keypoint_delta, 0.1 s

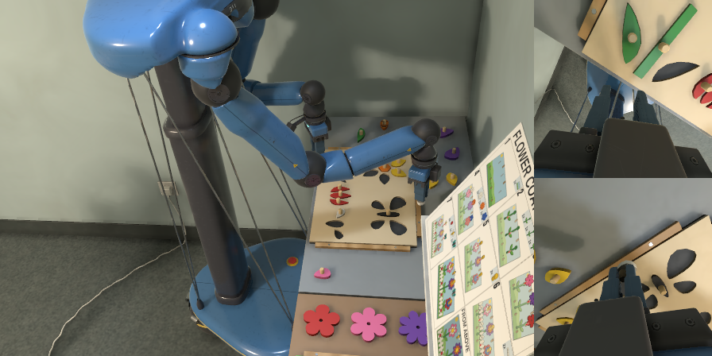R 305 1114 1143, 1 100 0, -56 1 -83, 10. L 25 1113 1390, 0 100 0, 25 0 -97, 35. Base. Camera 1185, -8 65 75, 99 13 0

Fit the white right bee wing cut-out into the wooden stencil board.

R443501484491501492506501506 L499500500501500500501500500 B500500500
